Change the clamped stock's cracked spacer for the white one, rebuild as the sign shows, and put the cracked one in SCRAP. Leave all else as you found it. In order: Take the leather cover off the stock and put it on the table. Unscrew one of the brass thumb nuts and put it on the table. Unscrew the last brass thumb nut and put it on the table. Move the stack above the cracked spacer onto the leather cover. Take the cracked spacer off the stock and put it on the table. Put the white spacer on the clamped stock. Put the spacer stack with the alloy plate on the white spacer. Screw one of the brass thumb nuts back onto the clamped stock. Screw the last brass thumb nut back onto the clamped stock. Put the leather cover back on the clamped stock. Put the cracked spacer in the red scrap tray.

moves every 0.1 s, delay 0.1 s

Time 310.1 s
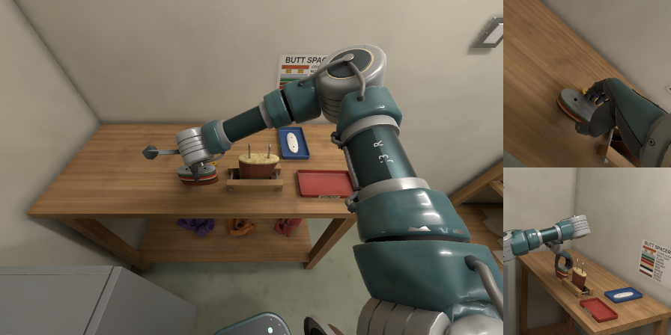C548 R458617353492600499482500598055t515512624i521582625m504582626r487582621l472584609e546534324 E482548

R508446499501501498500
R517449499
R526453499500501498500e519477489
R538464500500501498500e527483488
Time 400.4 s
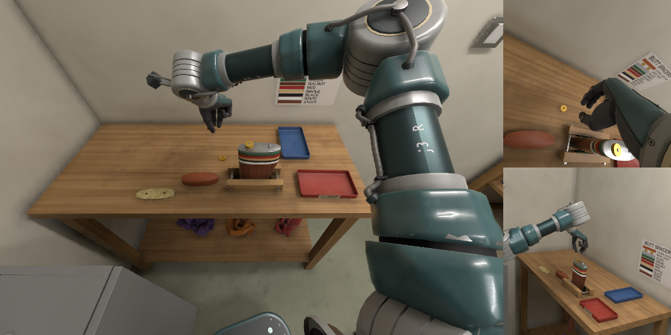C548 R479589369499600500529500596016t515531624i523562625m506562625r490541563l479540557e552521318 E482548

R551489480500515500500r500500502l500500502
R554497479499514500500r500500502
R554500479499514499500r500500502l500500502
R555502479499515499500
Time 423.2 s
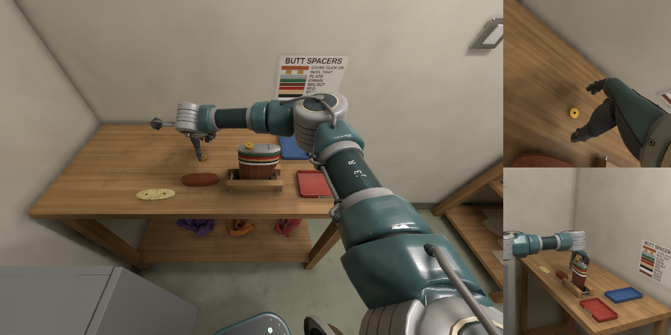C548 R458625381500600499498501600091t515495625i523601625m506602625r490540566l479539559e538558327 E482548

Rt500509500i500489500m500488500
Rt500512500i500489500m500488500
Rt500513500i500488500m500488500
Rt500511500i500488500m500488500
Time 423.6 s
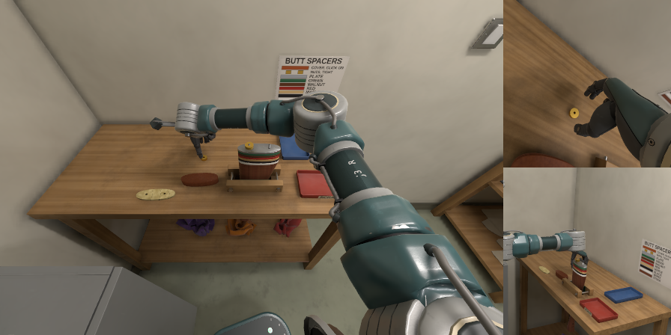C548 R458625381500600499498501600057t515512625i523584626m506584625r490540566l479539559e538558327 E482548

Rt500499500i500499500m500499500
Rt500503499i500498499m500497499r500500499l500500499
Rt500501500i500496500m500496500r500501500l500500501
Rt500504500i500495500m500495500r500500501
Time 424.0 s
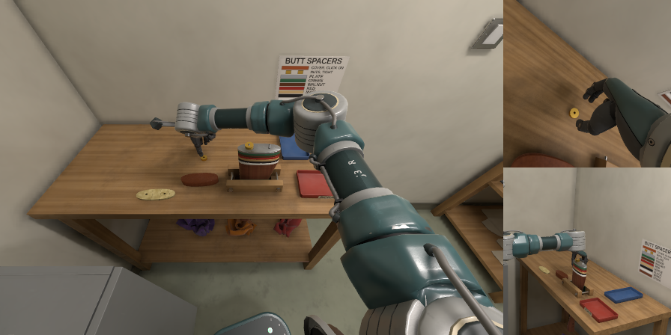C548 R458625381500600499498501600045t515518624i523577625m506578625r490540566l479539559e538558327 E482548

Rt500503500i500496500m500496500r500500501l500500501
Rt500505500i500499500m500499500r500500499l500500499
R502504499t500501500i500499500r500500499l500500499
R501513498t500502500i500498500m500499500
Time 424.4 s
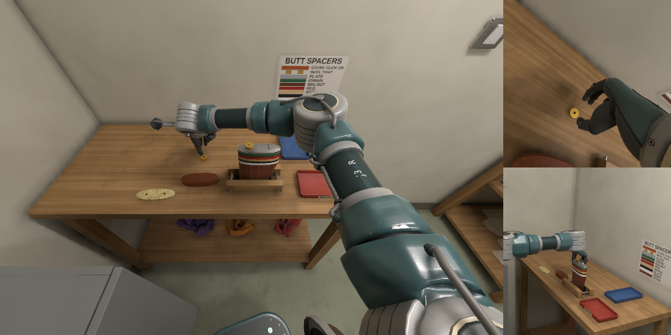C548 R458625381500600499498501600037t515521624i523573625m506573625r490540566l479539560e538558327 E482548

R501520498501501500500t500499500i500499500
R501522498r500500501
R501520499
R501517499
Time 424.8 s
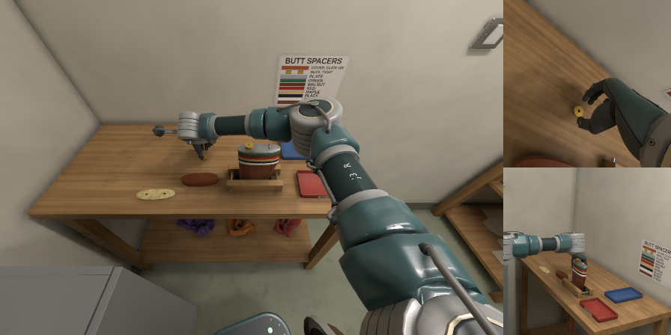C548 R458632381500600500498500600035t515522625i523572625m506572625r490540566l479539559e537562327 E482548

R501511499
R502506498
hold
hold
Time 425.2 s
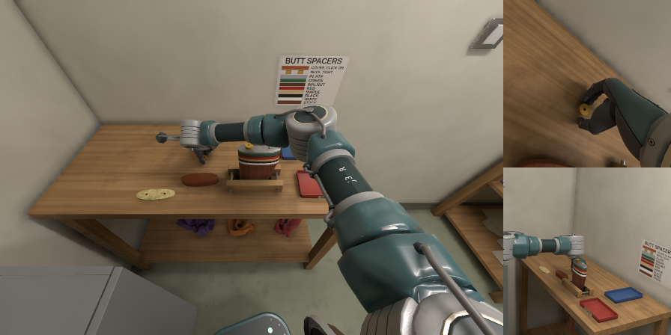C548 R458637381500600500498500600035t515522624i523572625m506572625r490540566l479539559e536564326 E482548

hold
Rt499504500i500496500m500496500
Rt499505500m500491500
Ri500495500m500496500
Rt500505500i500495500m500495500
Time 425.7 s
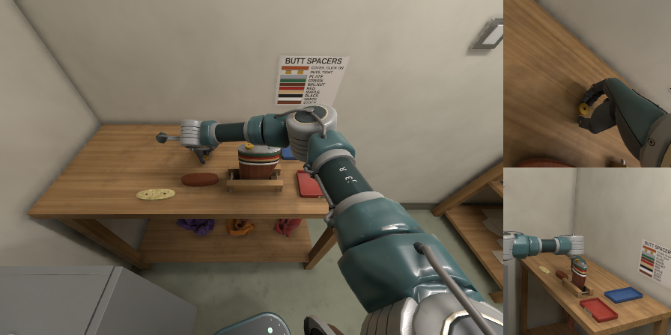C548 R458637381500600500498500600028t515524625i523568625m506566625r490540566l479539559e536564327 E482548

Rt500505500i500495500m500497500
Rt500506500
Rt500505499r500500499
Rt501510498i500496499m500497499r500500497l500500498
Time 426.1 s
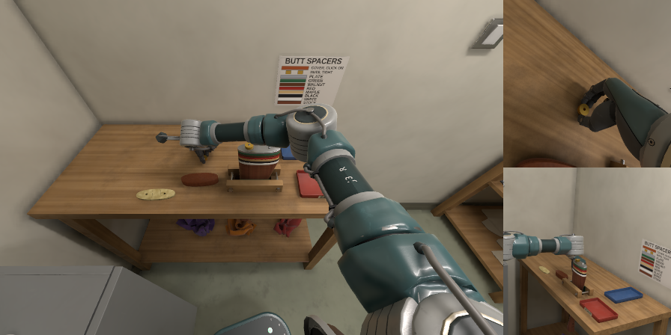C548 R458637381500600500498500600021t515527625i524564625m506563625r490540566l479539559e536564327 E482548

R501499499t501511497i499495499m500496499l501500497
R501491499r500500497
R501484499t501510497i499493498m500496498r500500497l501501498
R502481499t500506499i499494498m500497499r500500497l501501498
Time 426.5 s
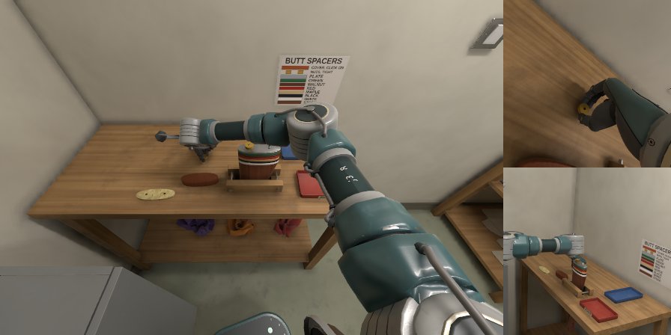C548 R458635381500600500498500600018t515530624i523564626m506562625r490540563l479539556e536564326 E482548

R502484498r500500497l500500498
R502491499r500500497l500500498
Rl500500498
Ri500496499m500499499r499501498
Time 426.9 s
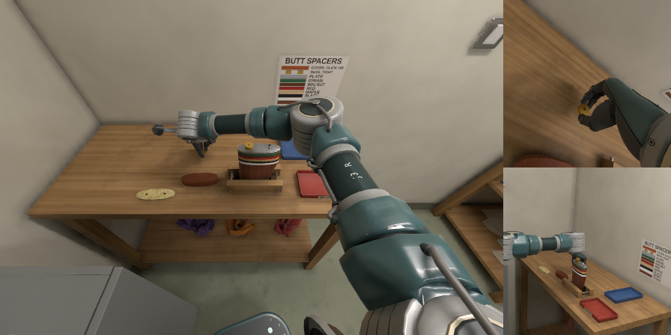C548 R458629381500600500498500600018t515529625i523563625m506561625r491540559l479540554e537560327 E482548

Rt501506498i500497499l500501499
R501495499t501505499m500499500r499502500l500501500
R501481499r500501501l500500501
R502466498500502500500t501507498i499495499m500497499
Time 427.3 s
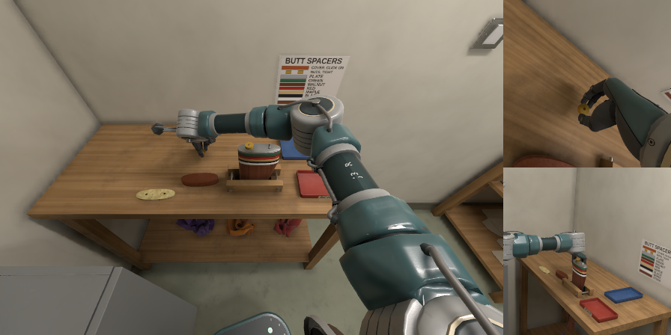C548 R457626381500600500498500600019t515529625i524563625m506562625r490541559l478541553e537559327 E482548

R503453498500506500500r500501500
R504446498500509500500r500501499l500500499
R507444496500511500500
R515447492500512500500t501508498r500500499
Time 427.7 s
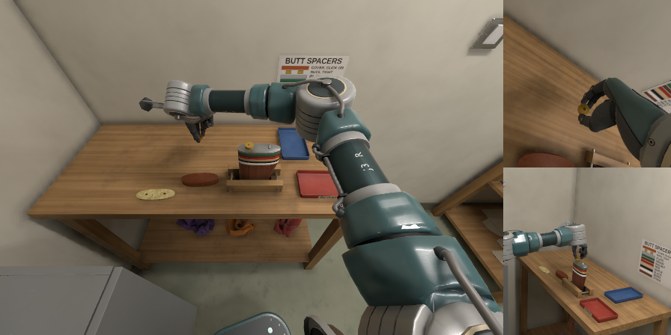C548 R458607381500600501508499600018t515529624i524563625m506561625r490542559l478540553e538551326 E482548

R525452488499513500500r500500499l501501499
R536461484499513500500t501509498i499494498m500497499
R545474480499513500500t501510498r500501498
R550486477500512499500i499493498m500496499
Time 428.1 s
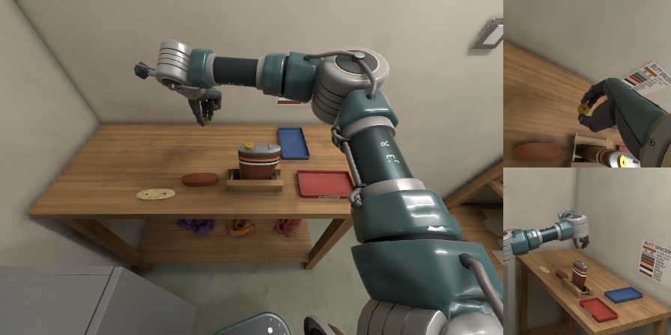C548 R470588375499600501527500596018t515529624i523563625m506561625r490542558l479541552e544540325 E482548

R553495476500512499500l500500499
R554500476499513500500
R554502476499513500500i499495499m500497499
R553502475499513500500t501508498m500498499
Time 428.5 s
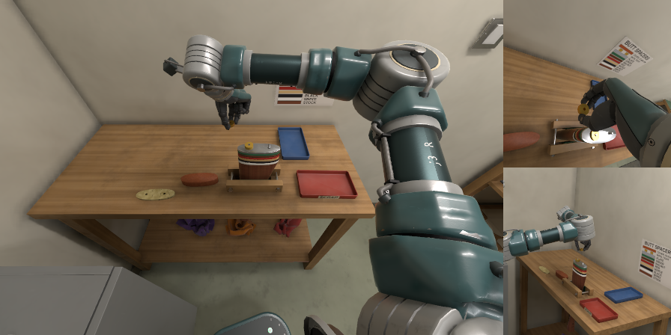C548 R491586366500600501544500590018t515529625i524563625m506561625r490543556l478541551e561537322 E482548

R554502475499513500500t501507498i500496499e533499488
R550504477499512500500t501505499i500497499m500499499r500499501l500500501e530494486
R541508481499509499500t501504499r500499502l500499502e523498489
R529512487499507499500t501505499i499496499r500499503l501499503e512504495
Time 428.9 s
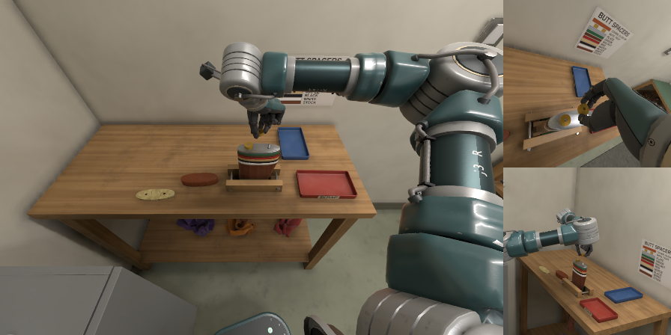C548 R512586356500600501559500581018t515529624i524563626m506562625r490542557l478541551e578536316 E482548

R515513494t501507498i499495498m500498499
R505511498
Rr500500499l500501499
Ri499495499
